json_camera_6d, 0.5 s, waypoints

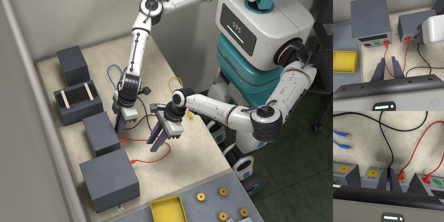R -190 73 1545, -25 65 72, 42 74 -52, 11. L -52 126 1437, -42 66 62, -40 -75 53, 25. Base. Camera 1354, 2 -58 -81
{"right": {"position": [-0.190, 0.073, 1.545], "rotation": [0.873, -0.168, 0.458, 0.417, 0.743, -0.523], "gripper": 0.011}, "left": {"position": [-0.052, 0.126, 1.437], "rotation": [-0.815, 0.023, -0.579, -0.397, -0.750, 0.529], "gripper": 0.025}, "base": [0.000, 0.000, 0.000]}

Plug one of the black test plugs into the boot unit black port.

{"right": {"position": [-0.195, 0.073, 1.543], "rotation": [0.874, -0.158, 0.460, 0.411, 0.747, -0.523], "gripper": 0.000}, "left": {"position": [-0.053, 0.127, 1.438], "rotation": [-0.817, 0.023, -0.576, -0.393, -0.753, 0.528], "gripper": 0.025}, "base": [0.000, 0.000, 0.000]}
